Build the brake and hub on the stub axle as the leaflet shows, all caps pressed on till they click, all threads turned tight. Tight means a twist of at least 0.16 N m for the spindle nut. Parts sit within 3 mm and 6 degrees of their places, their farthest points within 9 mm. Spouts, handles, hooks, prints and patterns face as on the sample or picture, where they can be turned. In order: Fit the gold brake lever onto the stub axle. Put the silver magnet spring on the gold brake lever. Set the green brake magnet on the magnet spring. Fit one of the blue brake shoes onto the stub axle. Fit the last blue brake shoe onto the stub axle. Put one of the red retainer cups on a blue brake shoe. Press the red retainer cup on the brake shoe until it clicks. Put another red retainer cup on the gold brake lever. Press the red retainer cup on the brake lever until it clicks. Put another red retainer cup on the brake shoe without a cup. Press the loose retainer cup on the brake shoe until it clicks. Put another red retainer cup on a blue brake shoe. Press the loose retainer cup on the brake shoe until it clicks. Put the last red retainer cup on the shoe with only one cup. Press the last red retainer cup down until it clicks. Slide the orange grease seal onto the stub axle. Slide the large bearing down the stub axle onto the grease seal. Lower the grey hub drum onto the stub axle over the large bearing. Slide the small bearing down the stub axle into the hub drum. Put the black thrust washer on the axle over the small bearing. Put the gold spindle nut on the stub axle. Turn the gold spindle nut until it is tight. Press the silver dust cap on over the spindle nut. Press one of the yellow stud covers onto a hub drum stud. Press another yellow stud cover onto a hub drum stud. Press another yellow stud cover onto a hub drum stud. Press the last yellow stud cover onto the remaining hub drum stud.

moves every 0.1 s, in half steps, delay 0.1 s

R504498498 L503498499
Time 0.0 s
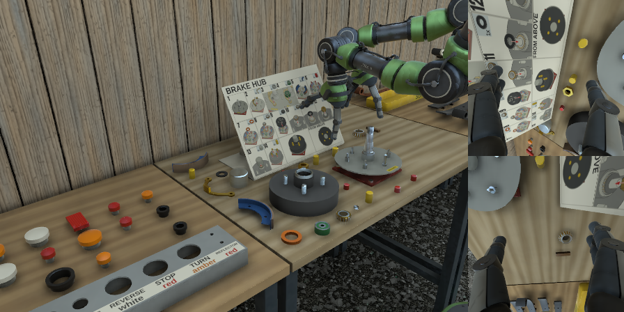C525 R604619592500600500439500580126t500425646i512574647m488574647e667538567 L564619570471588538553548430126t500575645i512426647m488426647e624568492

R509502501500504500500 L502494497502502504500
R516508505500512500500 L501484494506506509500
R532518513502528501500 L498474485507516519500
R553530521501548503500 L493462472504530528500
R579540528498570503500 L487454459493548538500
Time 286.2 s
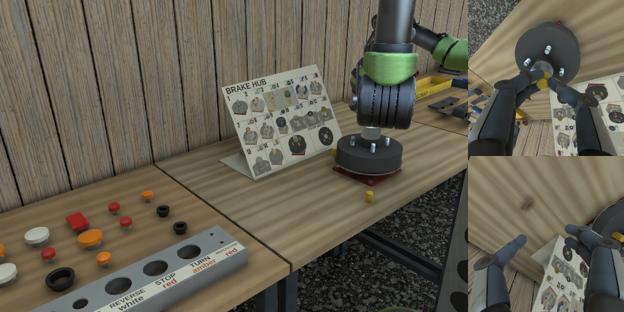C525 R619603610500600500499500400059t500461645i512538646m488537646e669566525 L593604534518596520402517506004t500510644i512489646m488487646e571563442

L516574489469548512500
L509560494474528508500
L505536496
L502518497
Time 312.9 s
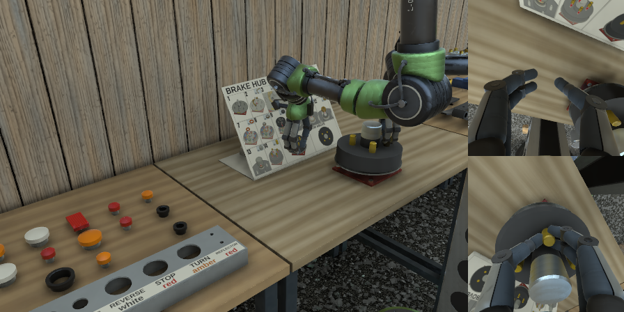C525 R611627544502600490501490400004t500490642i512511646m488511645e695561527 L542623529500600500563500578026t500522645i512479646m488479646e589564451

R499512497
R499504497
R499496497
R499490497
R499490497
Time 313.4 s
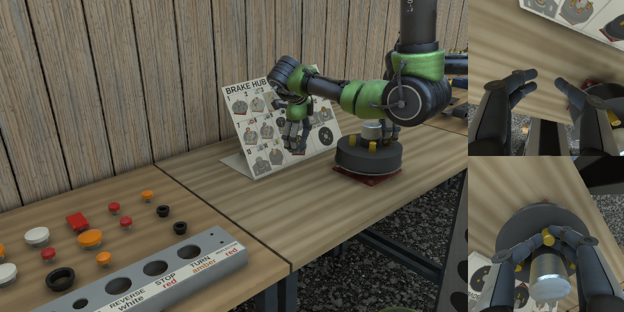C525 R611626544503599490501490400004t500490643i512511646m488511645e695561527 L542623529500600500563500578026t500522645i512479646m488479646e589565451

hold
Rt500526485i500475487m500478489
Rt500528483i500473486m500476488
R501494498
Rm500476487
Rt500523488i500479490m500482491
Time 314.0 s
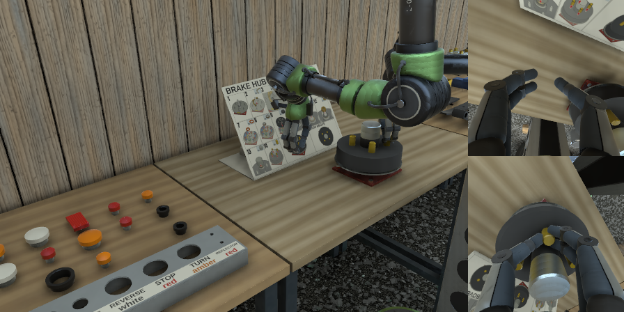C525 R611625544503599490501490400005t500489643i512511646m488511646e695561527 L542623529500600500563500578026t500522645i512479646m488479646e589564451

Rt500508497i500493498m500493498
Rt500499500i500501500m500501500
Rt500498500i500502500m500502500
Rt500498499i500503499m500503499
Rt500497499i500503499m500504499
Rt500493501i500508500m500507500
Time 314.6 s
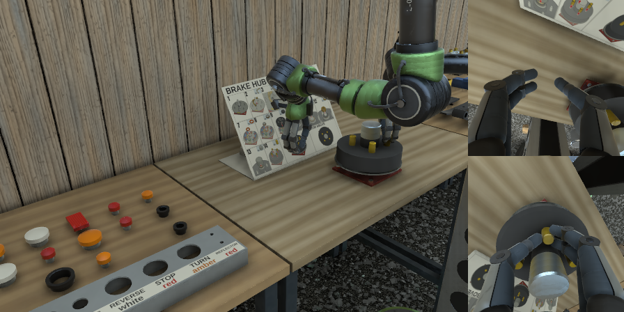C525 R611625544503599490501490400012t500486643i512515647m488514646e695561527 L542623529500600500563500578026t500522645i512479646m488479646e589564451

Rt500493502i500507500
Ri500504500m500504501
hold
hold
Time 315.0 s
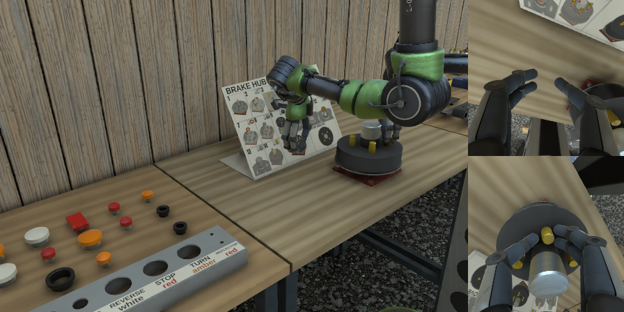C525 R611625544503599490501490400025t500478645i512521646m488521646e695561527 L542623529500600500563500578026t500522645i512479646m488479646e589564451

hold
R501486498
R507470500
R530452504504500500500
R559446511506500501500
R591454516510500504500
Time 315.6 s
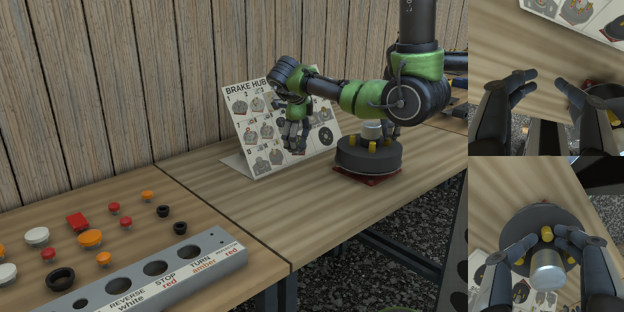C525 R612621544503600491501491400025t500478645i512521646m488521646e697561527 L542623529500600500563500578026t500522645i512479646m488479646e589564451

R614470521512500503500
R621500521512500503500
R614524521512500503500
R583542514
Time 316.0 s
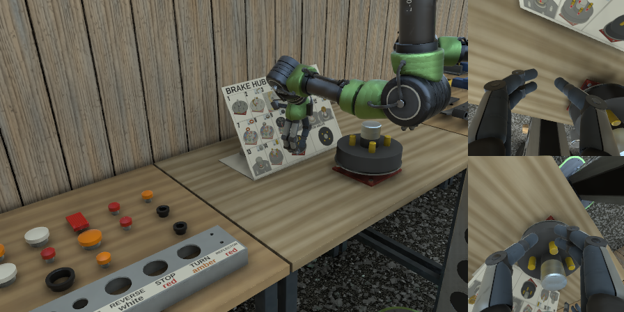C525 R629617548501600497501497400025t500478645i512521646m488521646e716552524 L542623529500600500563500578026t500522645i512479646m488479646e589564451

R551544508
R524532503
R509518501
hold
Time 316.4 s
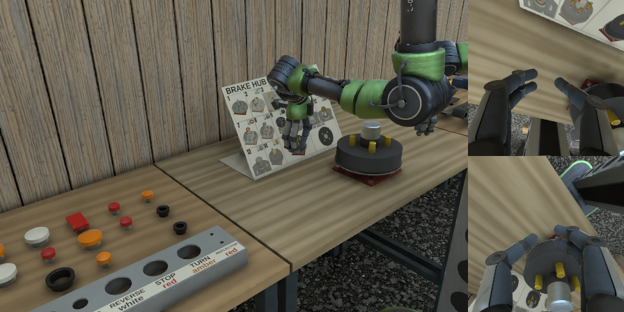C525 R638623549500600500501500400025t500478645i512521646m488521646e721548522 L542623529500600500563500578026t500522645i512479646m488479646e589564451

hold
hold
hold
hold
R498500499
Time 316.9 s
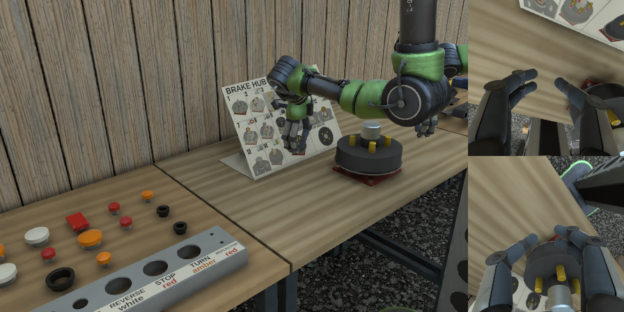C525 R638623550500600500501500400025t500478645i512521646m488521646e721548522 L542623529500600500563500578026t500522645i512479646m488479646e589564451

hold
R497500498
R498500499
hold
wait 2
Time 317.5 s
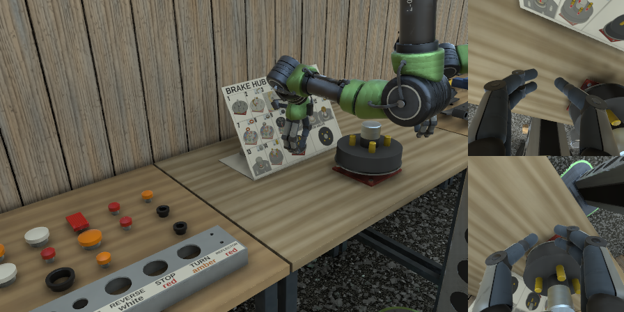C525 R638623550500600500501500400025t500478645i512521646m488521646e721548522 L542623529500600500563500578026t500522645i512479646m488479646e589564451

hold
hold
hold
hold
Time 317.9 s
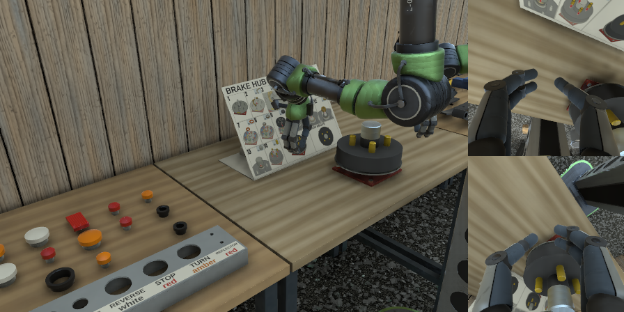C525 R638623550500600500501500400025t500478645i512521646m488521646e721548522 L542623529500600500563500578026t500522645i512479646m488479646e589564451

hold
hold
hold
hold
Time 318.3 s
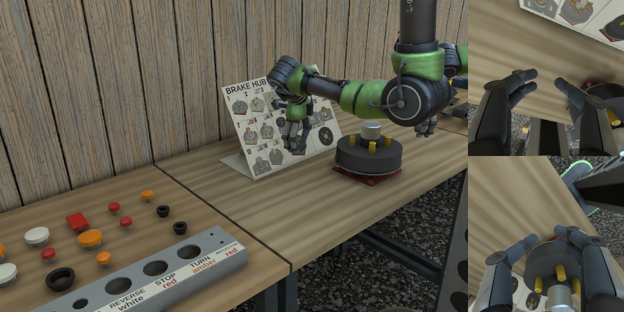C525 R638623550500600500501500400025t500478645i512521646m488521646e721548522 L542623529500600500563500578026t500522645i512479646m488479646e589564451

done
